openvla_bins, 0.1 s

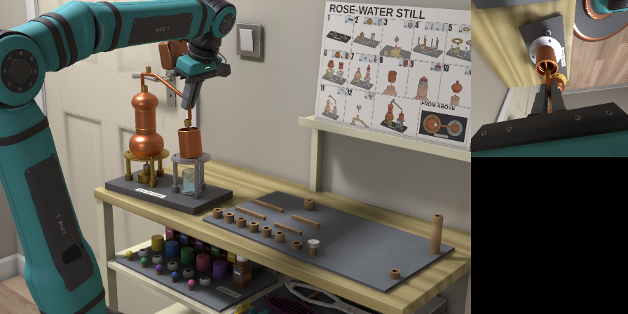R -111 -127 1603, -27 83 49, -60 25 -76, 9. Camera 598, 0 -96 -29

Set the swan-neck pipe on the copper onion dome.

128 128 128 128 128 128 1
